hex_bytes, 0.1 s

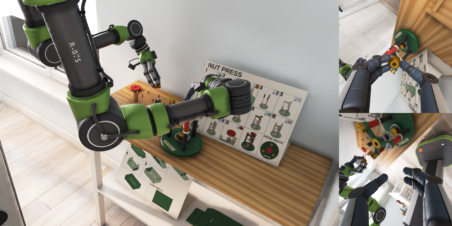R 93 506 826, -45 76 46, 3 53 -85, 32, tips 0 -25 145, 12 24 146, -12 24 146. L -15 569 1086, 39 60 -69, 36 59 72, 17, tips 0 17 145, 12 -18 146, -12 -16 146. Base. Camera 770, 4 55 84, 100 -7 0

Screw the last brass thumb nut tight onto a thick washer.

7F675C81D8967AC801F278007F18098008008008008008007A879C7B68997467E7FAD800800800800800800800800800800800800
